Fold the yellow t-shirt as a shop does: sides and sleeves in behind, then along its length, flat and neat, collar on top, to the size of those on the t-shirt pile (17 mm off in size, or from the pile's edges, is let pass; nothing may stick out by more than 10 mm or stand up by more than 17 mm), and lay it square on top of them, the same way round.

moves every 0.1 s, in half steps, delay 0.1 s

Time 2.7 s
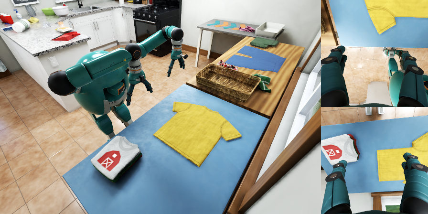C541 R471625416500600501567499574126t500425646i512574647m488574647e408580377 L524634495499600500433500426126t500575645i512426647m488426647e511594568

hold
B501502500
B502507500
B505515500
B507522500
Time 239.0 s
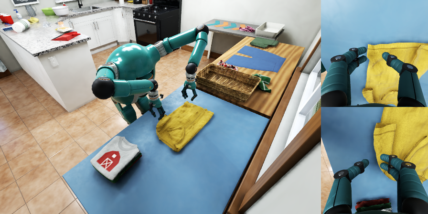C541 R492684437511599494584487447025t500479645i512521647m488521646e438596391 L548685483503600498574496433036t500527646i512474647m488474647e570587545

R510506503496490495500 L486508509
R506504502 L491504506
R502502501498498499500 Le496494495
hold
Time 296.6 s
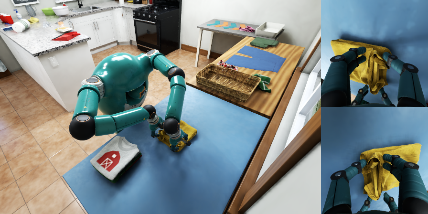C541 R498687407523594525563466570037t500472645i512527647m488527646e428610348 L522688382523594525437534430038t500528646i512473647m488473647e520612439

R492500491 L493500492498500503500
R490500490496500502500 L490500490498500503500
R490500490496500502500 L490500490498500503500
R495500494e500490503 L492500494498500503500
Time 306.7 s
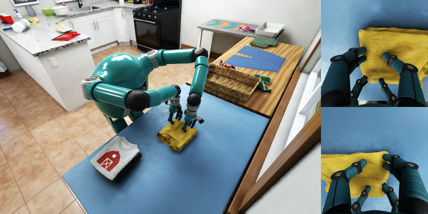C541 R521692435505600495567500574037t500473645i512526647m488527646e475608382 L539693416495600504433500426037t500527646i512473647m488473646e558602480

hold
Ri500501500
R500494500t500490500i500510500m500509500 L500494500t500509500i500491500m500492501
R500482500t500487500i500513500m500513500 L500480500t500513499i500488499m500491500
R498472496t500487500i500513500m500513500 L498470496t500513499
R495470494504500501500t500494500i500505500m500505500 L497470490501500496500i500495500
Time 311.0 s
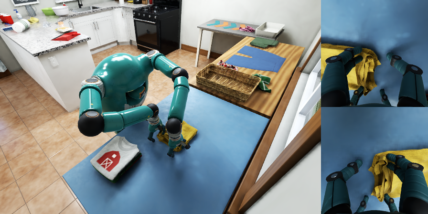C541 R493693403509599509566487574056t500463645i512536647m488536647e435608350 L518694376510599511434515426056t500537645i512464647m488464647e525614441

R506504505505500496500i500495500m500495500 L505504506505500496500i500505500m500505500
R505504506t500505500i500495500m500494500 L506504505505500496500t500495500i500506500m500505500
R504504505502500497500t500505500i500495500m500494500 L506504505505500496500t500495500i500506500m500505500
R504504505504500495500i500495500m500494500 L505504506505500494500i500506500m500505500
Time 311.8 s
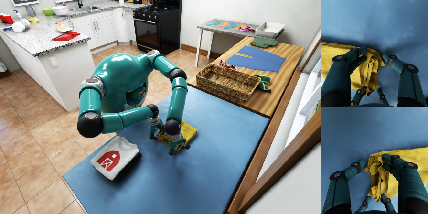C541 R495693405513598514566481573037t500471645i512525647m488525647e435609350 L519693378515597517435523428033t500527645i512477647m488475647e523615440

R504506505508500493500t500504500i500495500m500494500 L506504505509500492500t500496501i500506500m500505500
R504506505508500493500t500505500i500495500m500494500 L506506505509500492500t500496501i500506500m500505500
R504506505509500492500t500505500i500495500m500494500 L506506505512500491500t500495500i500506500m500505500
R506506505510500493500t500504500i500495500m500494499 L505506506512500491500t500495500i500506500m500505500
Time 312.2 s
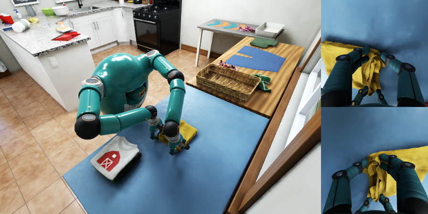C541 R496692406517597519565475572026t500477645i512520647m488519647e432610349 L520693379520596522436530429022t500521645i512483647m488481647e520616438

R505506504510500493500t500504500i500495500m500494499 L505504506508500493500t500495500i500506499m500505500
R504506505509500492500t500504501i500495500m500494500 L507502508504500495500t500496501i500506500m500505500
R504504505t500503501i500495500m500495500 L505502506t500496501i500506500m500505500
R505502506504500498500t500503501i500495500m500495500 L505500504t500496500i500505500m500506500
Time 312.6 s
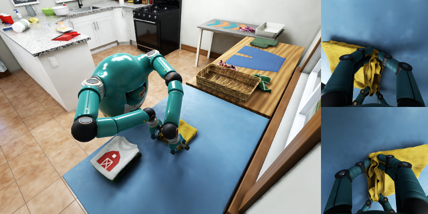C541 R497693407522594524563467570014t500483645i512514647m488513647e429612348 L521694381524594526437535430010t500515646i512489647m488486647e517618437

R505502506t500504501i500494500m500494500 L505500504t500494500i500506500m500506500
R505502504t500505500i500494500m500494500 L505498504t500494499i500506499m500506499
R503502502t500505500i500494500m500494500 L503498502t500494499i500506499m500507499
Rt500506499i500494499m500493499 L502500501t500494499i500505499m500507499
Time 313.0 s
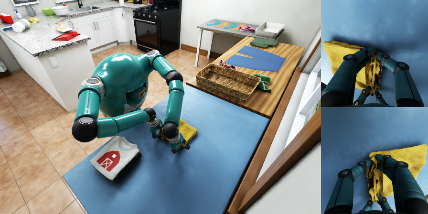C541 R497693408523594525563466570006t500486646i512509647m488509648e429613348 L522693381524593526437536431001t500511646i512495647m488490647e518617437

Rt500507499i500493499m500492499 Lt500494500
Rt500502499i500493499 Lt500494500i500503500m500507499
Rt500503499i500498499m500496498 Lt500498499i500501500m500503499
Rt500513494i500491495m500488494 Lt500488494i500508496m500512495
Rt500523489i500485492m500482491 Lt500479488i500516492m500519491
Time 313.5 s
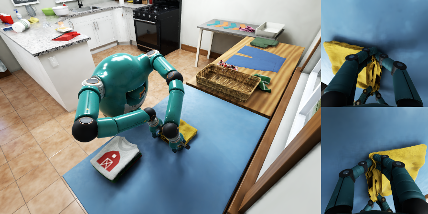C541 R498692408523594526563466570002t500486647i512505648m488506648e429613348 L522693381524593526437536431000t500508647i512498647m488492648e518617438

Rt500529484i500480489m500477488 Lt500473483i500520488m500524487
Rt500527485m500478488 Lt500475484i500517490
Lt500475485
hold
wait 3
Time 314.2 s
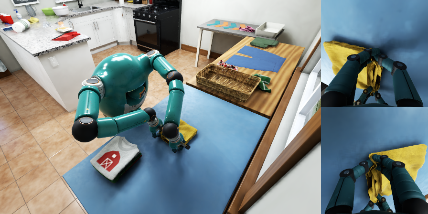C541 R497692408523594526563466570000t500489646i512503646m488504647e429613348 L522693381524593526437536431000t500505645i512504644m488493648e518617438

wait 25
R500496500 L500496500
R502490501 L502488501
R502486501 L502484501499500502500
R502484501e500484503 L502482501
R502480501 L502478501499500502500
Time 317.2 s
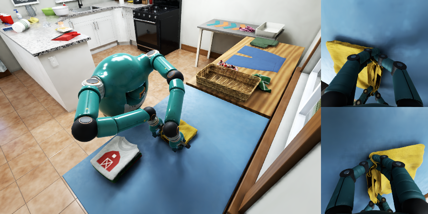C541 R498691408523594526563466570000t500489645i512502646m488504647e429612348 L522691382524594526437535431000t500505645i512504644m488493648e519615438

R503478502497500500500 L502476501499500502500
R502480504 L502480504498500503500
R502478504499500502500 L503478502
R503476502 L503478502
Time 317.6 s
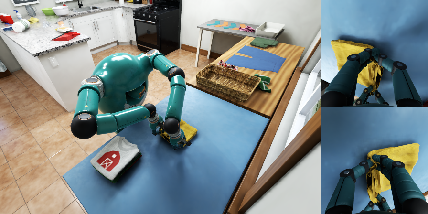C541 R498686409522594524563467570000t500490645i512502646m488504647e430608349 L523686382522594524437533430000t500505645i512504644m488493648e521610440

R503478502499500502500 L500478503499500502500
R503480502 L502478504
R503482502499500502500 L505480504499500502500
R503482502 L503484502499500502500
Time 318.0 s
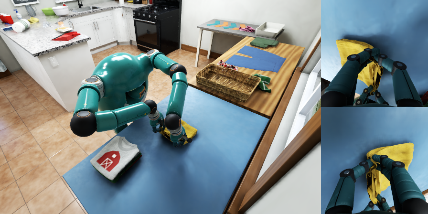C541 R499681409522595524563468570000t500490645i512502646m488504647e430606349 L523682383522595524436532430000t500505645i512504644m488493648e522608441

R503486502499500502500 L502486501
R502492501
hold
L500500500
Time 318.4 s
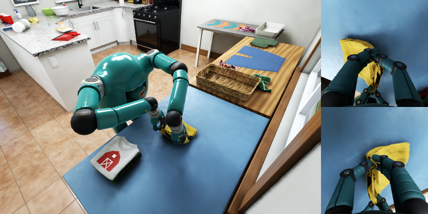C541 R499679410521595523564469571000t500490645i512502646m488504647e431604350 L524679383521595523436531430000t500505645i512504644m488493648e523606442

hold
R500498500 L500498500
R500490500499500502500 L500490500499500502500
R500482500496500502500 L499482502496500502500
R499476502496500502500 L499476502495498504500
R498474503496500505500 L499474502
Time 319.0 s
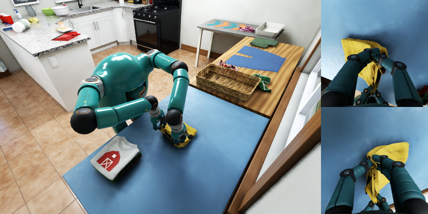C541 R499676409520596522564470571000t500490645i512502646m488504647e431603350 L524677383520595522436530429000t500505645i512504644m488493648e524604443

R499472502496500505500 L500472500496500505500e506476509
R500470500495498504500 L499472502496500505500
R497468500495498504500e503472510 L499470502495500504500
R497466500496500505500 L496468502495500504500
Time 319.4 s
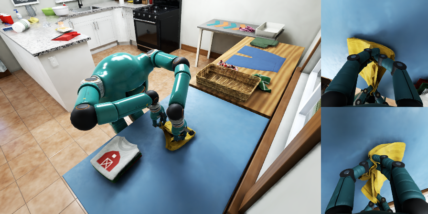C541 R499670410517597519564474572000t500490645i512502646m488504647e432599351 L523671383517597519436526428000t500505645i512504644m488493648e526599445

R499466502496500505500 L497466500494498505500
R499464502494500505500 L497464500495498506500
R497466500494498505500 L497464500496500505500
R497464500494498505500 L496464502495500504500
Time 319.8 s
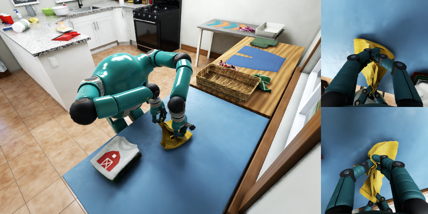C541 R498663410514598515565479573000t500490645i512502646m488504647e433594353 L523664383514598515435521426000t500505645i512504644m488493648e528595448

R496464499495498504500 L494466501495498504500
R494462501496498505500 L494464501496496505500
R491464498496498505500 L493462500496496505500
R492464497495498504500 L493464500495498504500
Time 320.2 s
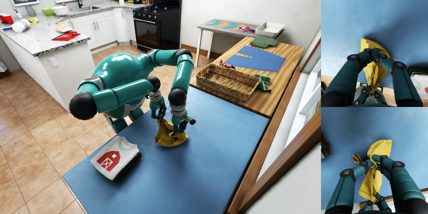C541 R497655410510599512564484575000t500490645i512502646m488504647e433590355 L522656383511599512436516425000t500505645i512504644m488493648e529591450

R491464496495498504500e492476507 L491464498495498504500
R490462497496496505500e491474508 L492462497496496505500
R488464496498496503500 L491462496498496503500
R488466493496498505500 L490466497496498502500
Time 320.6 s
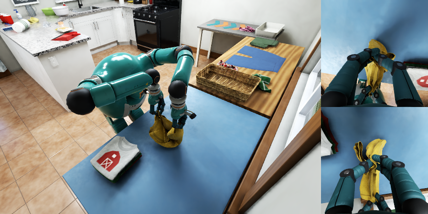C541 R495647409508599509563488577000t500490645i512502646m488504647e432585357 L520648383508599509437512423000t500505645i512504644m488493648e529587452

R486464492495498504500 L487464497495498504500
R485464493495496504500 L487466497
R485468493 L488468496498496503500
R484468491498498503500 L486468495495496504500
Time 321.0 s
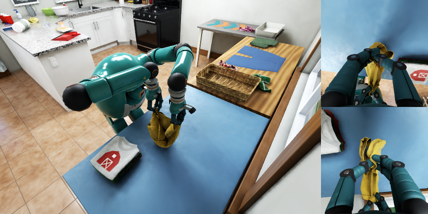C541 R492640407505600506561492579000t500490645i512502646m488504647e429582358 L517641382505600506438508422000t500505645i512504644m488493648e528584453

R484468491495498504500 L486468495
R483470492495498504500 L486468495498498503500
R483472492498498503500 L486472495498498503500
R484474491498498503500 L488474496496498502500
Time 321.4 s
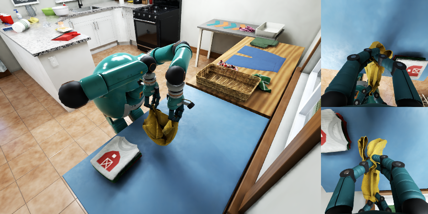C541 R488633406503600503560496580000t500490645i512502646m488504647e427579358 L514634381503600504440505420000t500505645i512504644m488493648e526582453

R486476492498498503500 L488474496496498502500
R485478493496498502500 L490476497496498502500
R485478493496498502500e486486505 L488478496498498503500
R488482493498498503500 L490480497498498503500
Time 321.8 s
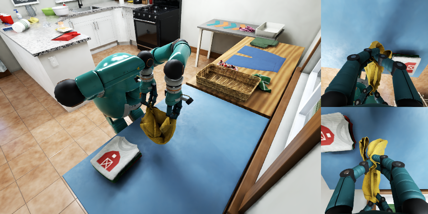C541 R485628404501600501559498581000t500490645i512502646m488504647e424578358 L512628380501600501441502419000t500505645i512504644m488493648e524580453

R494490495 L494488498
hold
hold
hold
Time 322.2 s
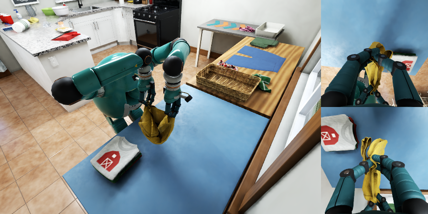C541 R483625403500600500558500581000t500490645i512502646m488504647e423576359 L510626380500600500442500419000t500505645i512504644m488493648e523579453

hold
hold
hold
hold
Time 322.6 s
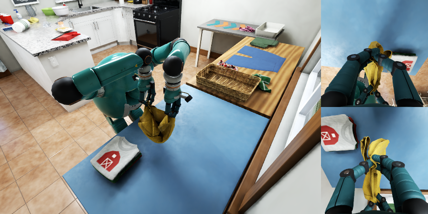C541 R483625403500600500558500581000t500490645i512502646m488504647e423576359 L510626380500600500442500419000t500505645i512504644m488493648e523579453

hold
hold
hold
hold
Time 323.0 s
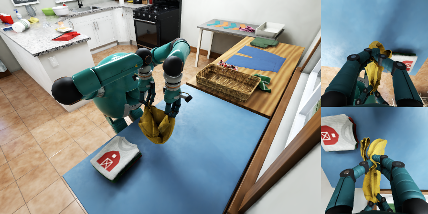C541 R483625403500600500558500581000t500490645i512502646m488504647e423576359 L510626380500600500442500419000t500505645i512504644m488493648e523579453

hold
hold
hold
hold
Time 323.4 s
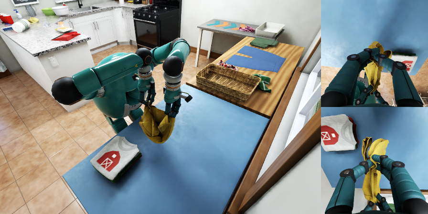C541 R483625403500600500558500581000t500490645i512502646m488504647e423576359 L510626380500600500442500419000t500505645i512504644m488493648e523579453

hold
hold
hold
hold
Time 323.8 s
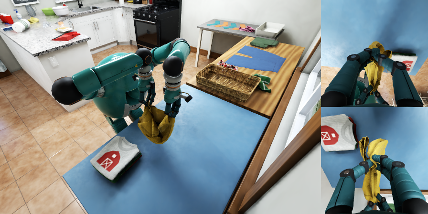C541 R483625403500600500558500581000t500490645i512502646m488504647e423576359 L510626380500600500442500419000t500505645i512504644m488493648e523579453

hold
hold
hold
hold
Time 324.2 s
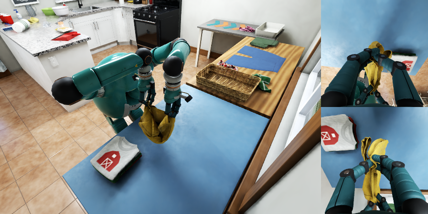C541 R483625403500600500558500581000t500490645i512502646m488504647e423576359 L510626380500600500442500419000t500505645i512504644m488493648e523579453

hold
hold
hold
hold
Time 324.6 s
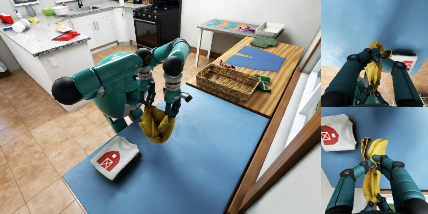C541 R483625403500600500558500581000t500490645i512502646m488504647e423576359 L510626380500600500442500419000t500505645i512504644m488493648e523579453

hold
hold
hold
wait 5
B499497500
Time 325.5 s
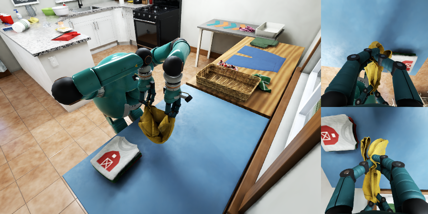C541 R483625403500600500558500581000t500490645i512502646m488504647e423576359 L510626380500600500442500419000t500505645i512504644m488493648e523579453

B498493500
B497489500
B497486500
L498500499 B496482500
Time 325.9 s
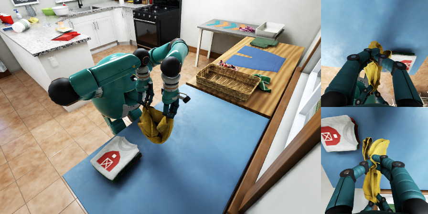C541 R480625401500600500558500581000t500490645i512502646m488504647e421576358 L507626378500600500442500419000t500505645i512504644m488493648e521579452

B495479500
B494476500
B494474500
B493471500
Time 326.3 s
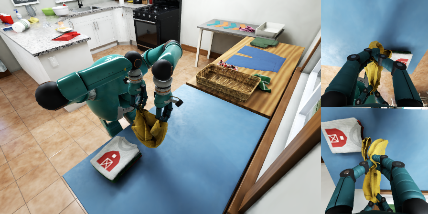C541 R472625395500600500558500581000t500490645i512502646m488504647e413576353 L500626372500600500442500419000t500505645i512504644m488493648e514579447

B493468500
B492466500
B491465500
B491463500
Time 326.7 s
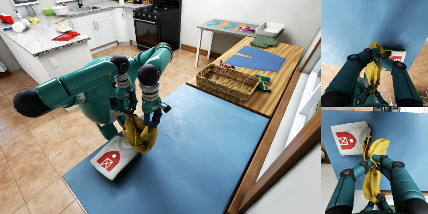C541 R460625387500600500558500581000t500490645i512502646m488504647e402576345 L488626364500600500442500419000t500505645i512504644m488493648e503579439

B491462500
B491461500
B491461500
B491461500
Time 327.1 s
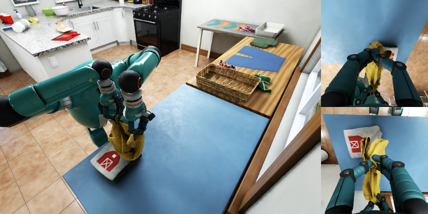C541 R446625378500600500558500581000t500490645i512502646m488504647e388576335 L474626354500600500442500419000t500505645i512504644m488493648e489579429

B491461500
B491461500
B491462500
B491464500
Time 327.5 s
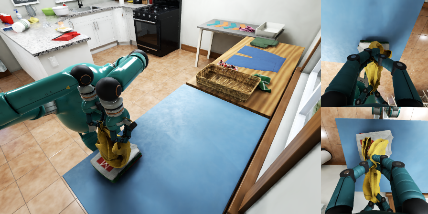C541 R432625368500600500558500581000t500490645i512502646m488504647e374576325 L460626345500600500442500419000t500505645i512504644m488493648e474579419

B491466500
B492467500
B493469500
B494471500
